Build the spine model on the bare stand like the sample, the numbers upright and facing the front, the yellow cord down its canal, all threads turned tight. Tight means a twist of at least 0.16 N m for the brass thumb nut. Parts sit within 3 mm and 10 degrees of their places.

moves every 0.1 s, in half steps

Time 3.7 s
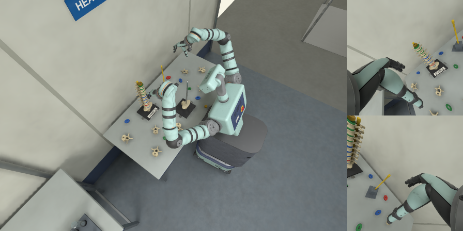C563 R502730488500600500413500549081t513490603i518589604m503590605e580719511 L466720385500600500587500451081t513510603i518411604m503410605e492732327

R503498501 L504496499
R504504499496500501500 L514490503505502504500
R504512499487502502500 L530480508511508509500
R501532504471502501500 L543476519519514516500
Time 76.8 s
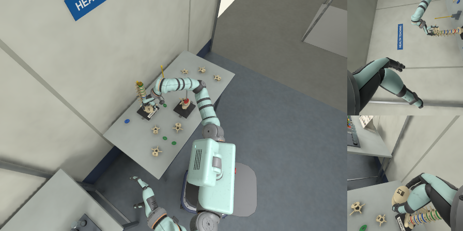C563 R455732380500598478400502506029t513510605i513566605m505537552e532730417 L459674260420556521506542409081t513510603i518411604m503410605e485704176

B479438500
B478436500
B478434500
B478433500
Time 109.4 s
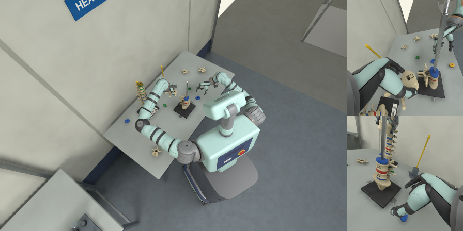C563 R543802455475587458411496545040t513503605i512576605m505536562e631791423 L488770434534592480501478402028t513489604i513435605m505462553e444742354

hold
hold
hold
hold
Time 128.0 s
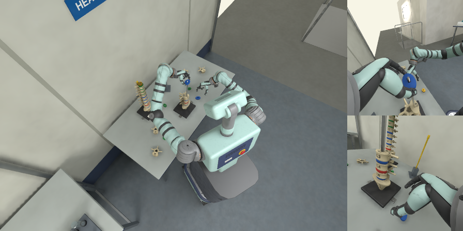C563 R543802455475587458411496545040t513503605i512576605m505536562e631791423 L512744437548582469443502418027t512488604i512435605m505462554e462749373

hold
L497496495
hold
L499498496i501509499
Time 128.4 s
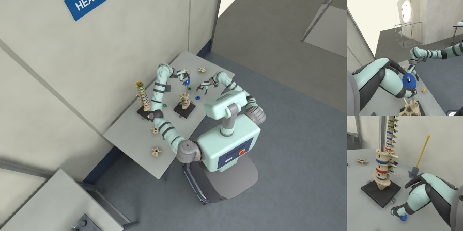C563 R543802455475587458411496545040t513503605i512576605m505536562e631791423 L512744437548582469443502418027t512488604i512435605m505462554e462749373

Lt501490499i502511499m500500499
Lt501488499i502513498
L499512496t501486498i502516497
L499534496t501490499i501513498
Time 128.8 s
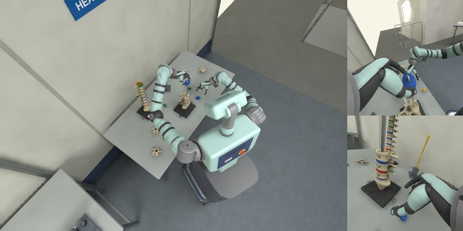C563 R543802455475587458411496545040t513503605i512576605m505536562e631791423 L512746437548582469443502418026t512487604i513435605m505462553e462750372

L498558497t500493499i500509499
L498574497t501493499i500510499
L499580496i501509499
L499582496i501510499
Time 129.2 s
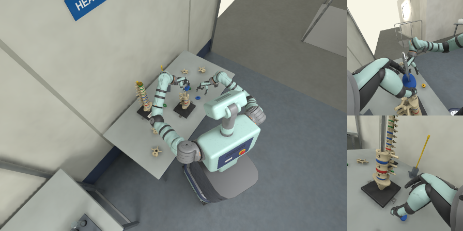C563 R543802455475587458411496545040t513503605i512576605m505536562e631791423 L512763437548582469443502418027t513487604i513434605m505462553e462761370

L498584497
L499582496t501492499e517560486
L499572496t501490499i501512498e518552487
L499558496t500489499i501515498
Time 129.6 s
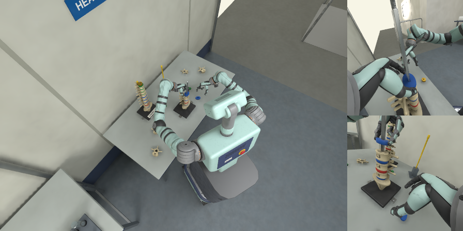C563 R543802455475587458411496545040t513503605i512576605m506536562e631792423 L512781437548582469443502418026t513487604i513434606m505462553e464773366

L499538496
L499522496
L498510497t501487498i502516497
L499502498t501486497i502518496
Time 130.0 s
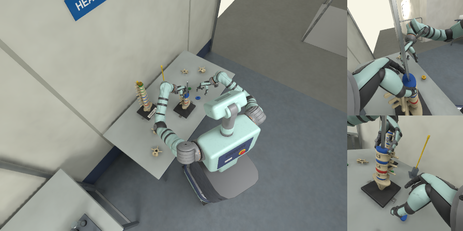C563 R543802455475587458411496545040t513503605i512576605m505536562e631791423 L512785437548582469443502418026t513487604i513434606m505462553e465777365

Lt501484497i502519496
L499500496
Li502517496
L499498498
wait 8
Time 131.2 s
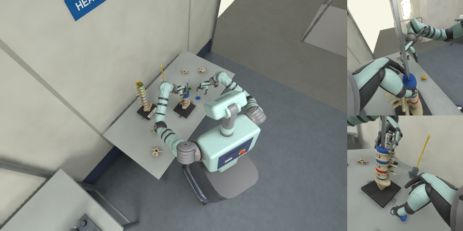C563 R543802455475587458411496545040t513503605i512576605m506536562e631791423 L512786437548582469443502418026t514487604i514435605m505462553e466777365

R506498484498502501500 Lt499490499i500511499
R513500469496506501500 Lt500498500i500502500
R518504456494510502500 Lt500501500i500499500
R521508442491512504500 L499496498t500501500i500499500
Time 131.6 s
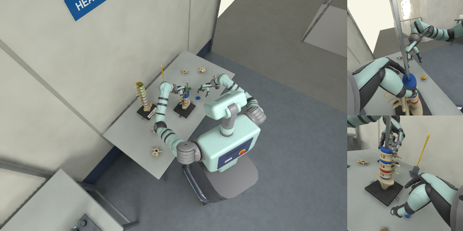C563 R546803449472586457413496549040t513503605i512576605m506536562e636793420 L512786437548582469443502418028t515488604i514434605m505462553e466777365

R523514424489514505500e540530445 L493486500t500502500i500498500
R523518414486516505500e539536434 L487476502502498499500t500502500i500498500
R522520412487516506500e536534429 L473468504502492499500t499507500i500493500m500501503
R517520415489514505500e531530430 L460464501500484500500t499507500i500492500m500501506
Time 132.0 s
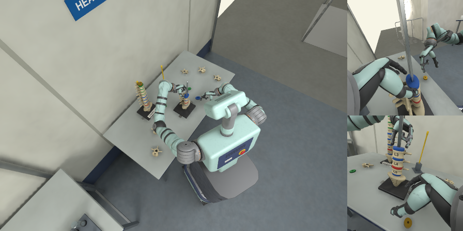C563 R551807432463581454420498559040t513503605i512576605m506536562e645800405 L509782438549582470445502416032t514491604i514431605m505463553e464774365

R512518429491510504500e522524436 L448472480500476500500m500501506
R509516443492508503500e513520445 L444482458501474497500t499503500i499497500m500500505
R505510458494506502500 L451488451501478497500m500500504
R502506472497504502500 L464490455500484500500
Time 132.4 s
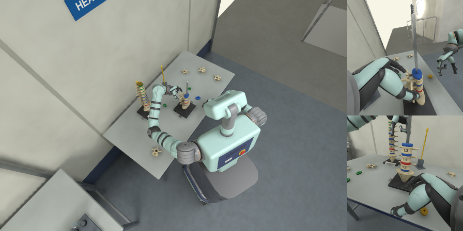C563 R553811419458577452424499565040t513503605i512576605m506536562e649805393 L498778432554582480461503408041t513497604i513424606m505464560e455776355

R501502484 L476490468500490500500m500500502
L485492479499494498500
L495496489
L499498496500500500500
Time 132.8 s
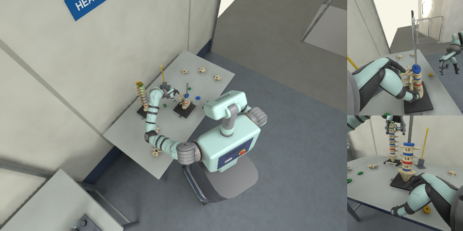C563 R553811417457576452425499566040t513503605i512576605m506536562e650806391 L494777427556581483466503406041t513497604i513424606m505464562e451777349

hold
L501496497
hold
B499500505
B498500515
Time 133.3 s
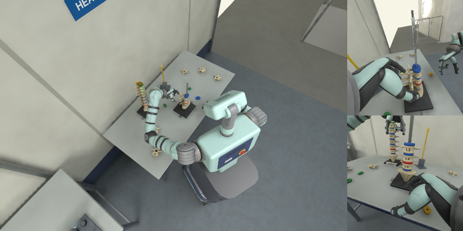C563 R552811417457576451424499565040t513503605i512576605m506536562e650806391 L494777426556581483467503406041t513497604i513424606m505464562e451777348

B496500526
B494500536
B492500545
B491499554
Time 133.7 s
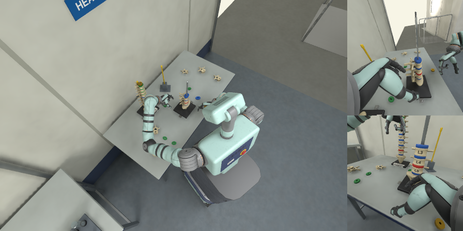C563 R542811412464576446417499555040t513503605i512576605m506536562e643806397 L482777413557581490479503402041t513497604i513424606m505464562e450777333

B490499561
B489499567
B489499572
B488499576
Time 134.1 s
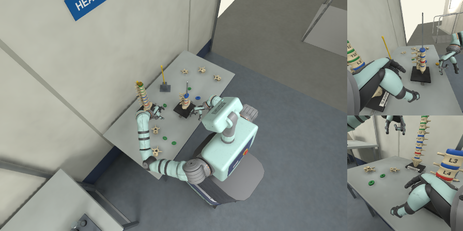C563 R526811400476576440407499536040t513503605i512576605m506536562e629806406 L468777389558581502500503400041t513497604i513424606m505464562e452777305

B487499579
B487499579
B488499577
B488499575
